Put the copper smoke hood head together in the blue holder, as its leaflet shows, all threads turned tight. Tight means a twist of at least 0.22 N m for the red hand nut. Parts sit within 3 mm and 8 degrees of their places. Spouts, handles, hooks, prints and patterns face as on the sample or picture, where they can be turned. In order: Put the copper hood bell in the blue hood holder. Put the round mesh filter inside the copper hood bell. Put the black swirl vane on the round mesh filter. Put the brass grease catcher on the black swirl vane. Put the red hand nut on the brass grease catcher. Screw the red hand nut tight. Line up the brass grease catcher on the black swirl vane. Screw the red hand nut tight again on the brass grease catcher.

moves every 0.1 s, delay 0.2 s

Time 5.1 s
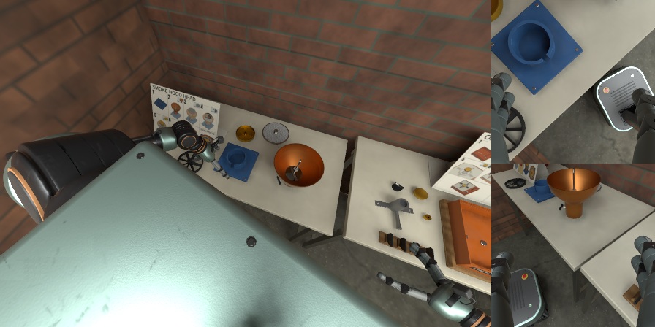C561 R618661250455547576585497553126t500425646i512574647m488574647e597596154 L473671343538592512538497408126t500575645i512426647m488426647e389590294

L511495494504504496500
L504498497501501498500
hold
hold
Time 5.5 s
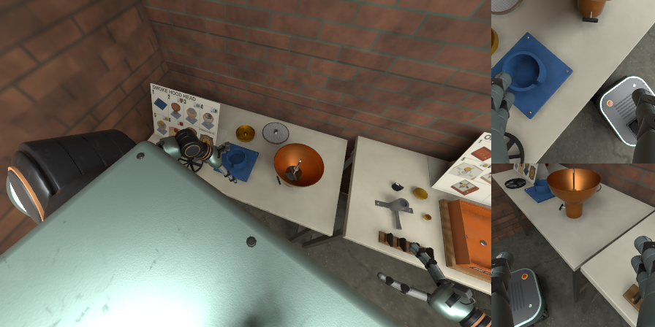C561 R618661250455547576585497553126t500425646i512574647m488574647e597596154 L482668339547587517529502404126t500575645i512426647m488426647e390596286

hold
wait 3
L498499499
hold
hold
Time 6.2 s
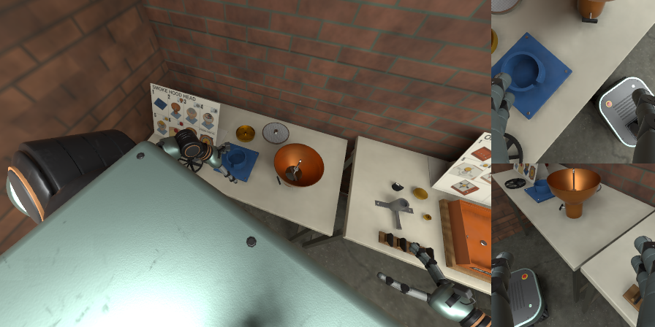C561 R618661250455547576585497553126t500425646i512574647m488574647e597596154 L482668339547587516530502405126t500575645i512426647m488426647e390597286

L500499500501501500500t500499500i500501500m500501500
L502500500503502500500t500491500i500509500m500509500
L506501499505504499500t500488500i500512500m500512500
L511502498509509499500t500489500i500511500m500511500
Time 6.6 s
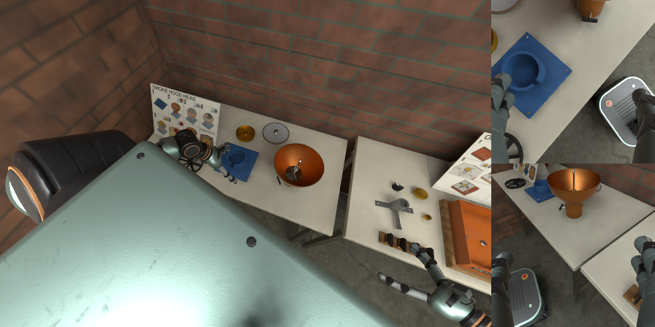C561 R618661250455547576585497553126t500425646i512574647m488574647e597596154 L481668339547587517529502404126t500575645i512426647m488426647e390596286

L515504498514514499500t500492500i500511500m500511500
L521507498519518499500t500494500i500511500m500511500
L526508498522522499500t500494500i500511500m500511500
L529508498524524500500t500494500i500511500m500511500
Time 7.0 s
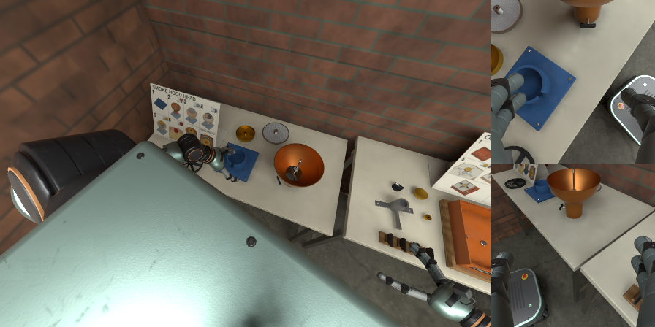C561 R618661250455547576585497553126t500425646i512574647m488574647e597596154 L486669338551584522517515403103t500561646i512441647m488441647e394603279

L531509498524525502500t500493500i500511500m500511500
L532509498524525503500t500492500i500511500m500511500
L532510499523526504500t500492500i500505500m500505500
L533510499522527506500t500491500i500505500m500505500
